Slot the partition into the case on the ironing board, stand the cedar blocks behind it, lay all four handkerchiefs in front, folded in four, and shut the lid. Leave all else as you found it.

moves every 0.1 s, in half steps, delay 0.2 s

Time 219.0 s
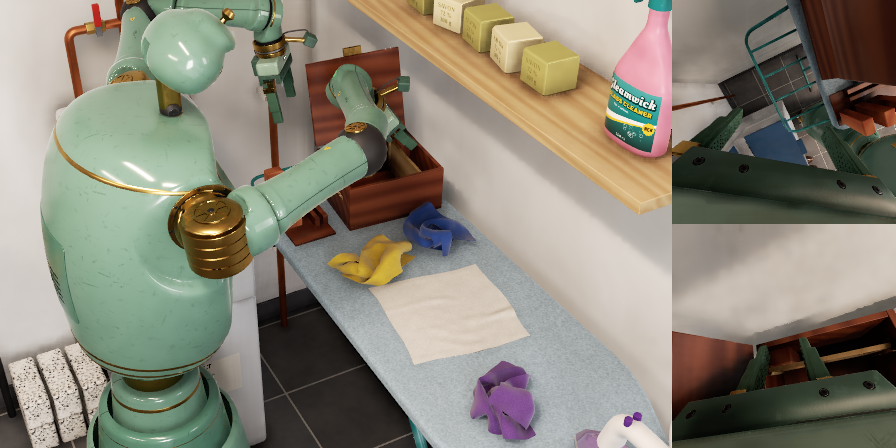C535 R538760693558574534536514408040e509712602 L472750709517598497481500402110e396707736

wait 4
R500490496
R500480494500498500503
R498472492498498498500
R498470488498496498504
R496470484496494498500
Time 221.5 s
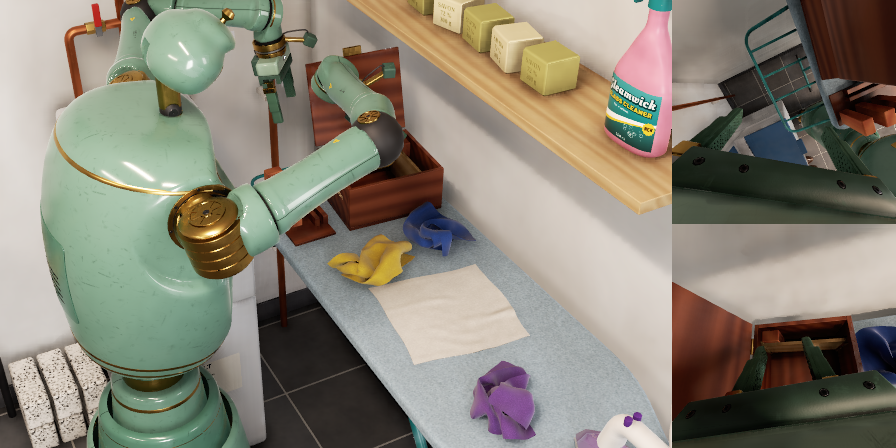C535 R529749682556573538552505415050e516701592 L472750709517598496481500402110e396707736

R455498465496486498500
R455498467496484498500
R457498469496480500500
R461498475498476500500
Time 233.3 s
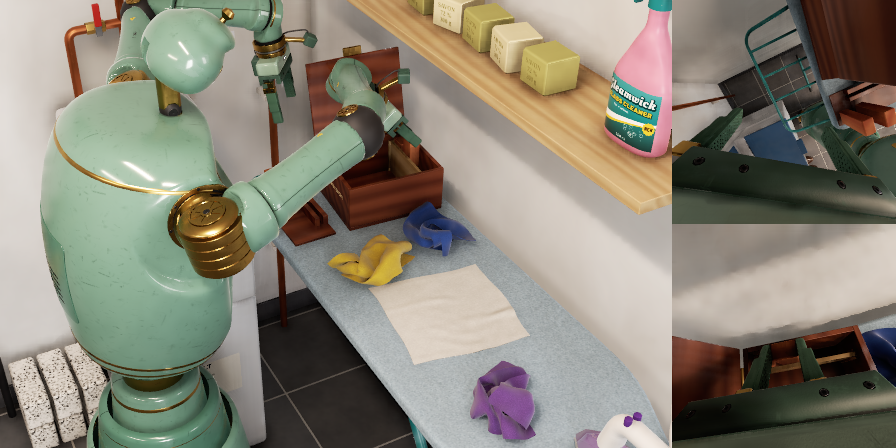C535 R540756687562574525537500407034e508704602 L472750709517598497481500402110e396707736

hold
R498502500
hold
hold
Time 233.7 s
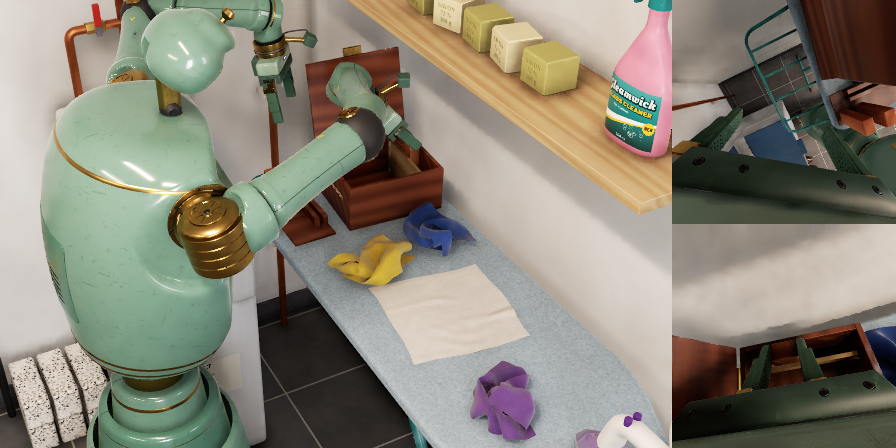C535 R541758687562574525537500407034e508705602 L472750709517598497481500402110e396707736

R500498498500500500510
R500498498500500500506
hold
hold
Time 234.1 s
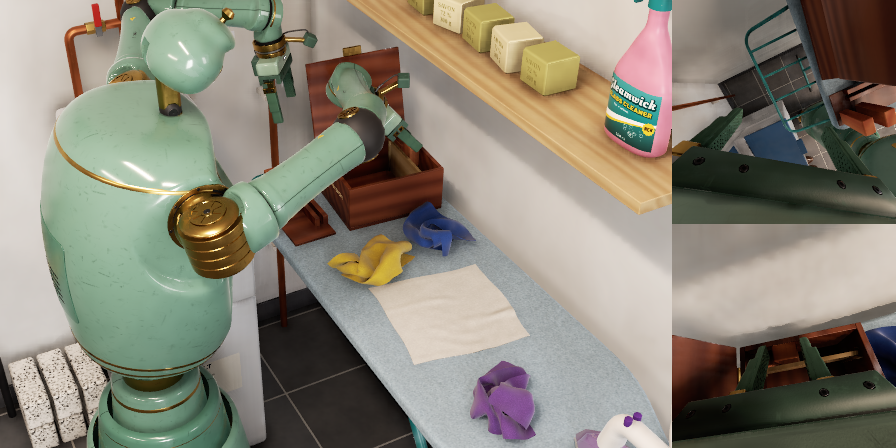C535 R541758687562574525537500407044e508705602 L472750709517598497481500402110e396707736

hold
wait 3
R498490500
R498480500500500500506
R494472494
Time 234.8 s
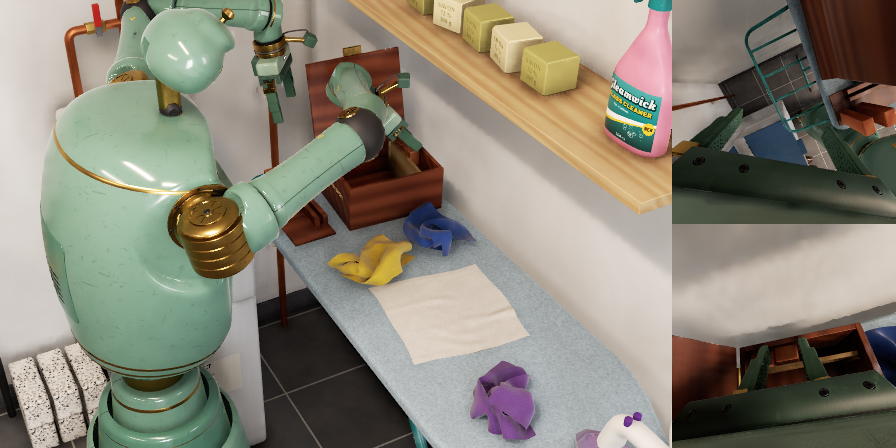C535 R541758687562574525537500407040e508705602 L472750709517598497481500402110e396707736

R492470490500500500503
R492472488
R494478490
R496486494
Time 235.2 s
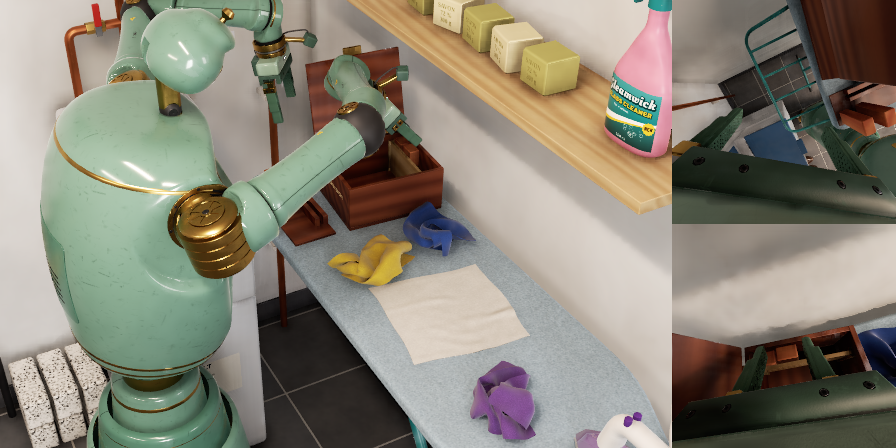C535 R540753686562574525537500407050e508701601 L472750709517598497481500402110e396707736

hold
hold
hold
R484498490500494500500
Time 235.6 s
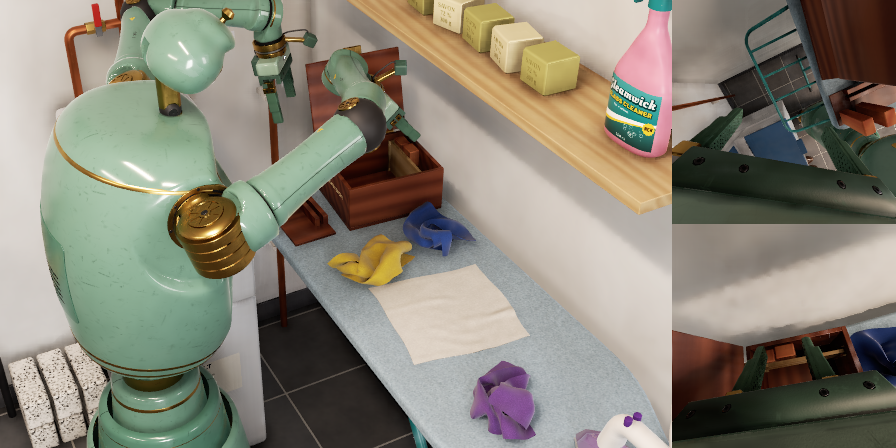C535 R539750685562574525537500407050e509699600 L472750709517598497481500402110e396707736

R470496483500488500500
R461494477500486500500
R459496477500484502500
R457498477500484502500
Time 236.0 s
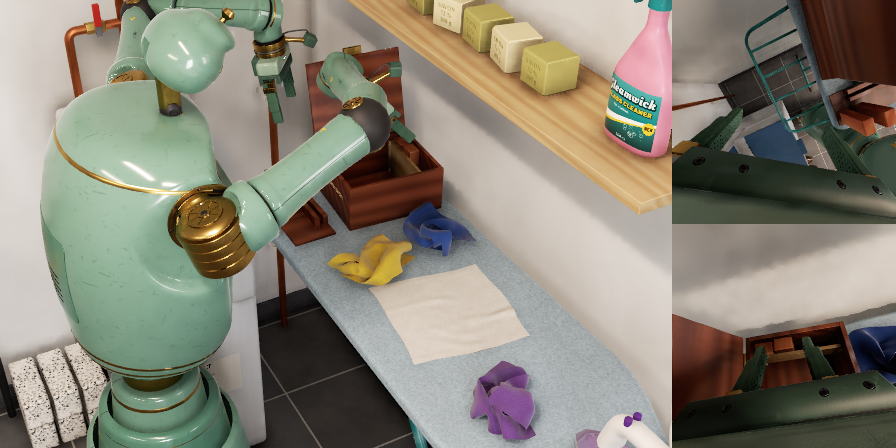C535 R535750682561574529542500409050e510698597 L472750709517598497481500402110e396707736

R457496475500484500500
R455494473500482500500
R451494471500480502500
R451496473498478502500
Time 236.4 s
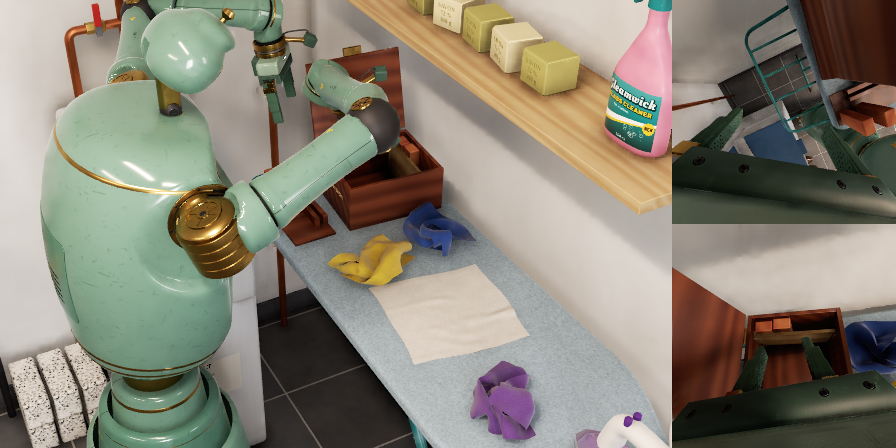C535 R526749677557574536553500415050e514694591 L472750709517598496481500402110e396707736

R453496477498476500500
R458498483500474500500
R464500489500470502500
R466502491500468502500
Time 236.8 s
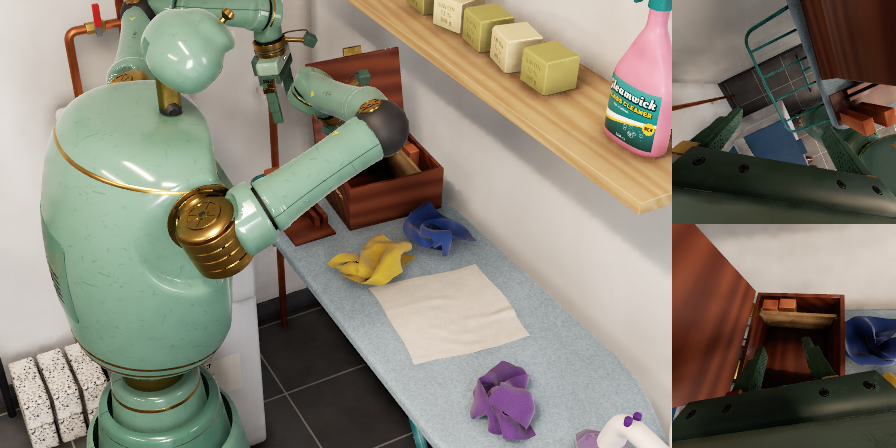C535 R516748672550574545567500425050e517692584 L472750709517598496481500402110e396707736

R466502491500466500500e515504474
R464500491500466500500e513504474
R462500491500464500500e513508474
R462500491500462502500
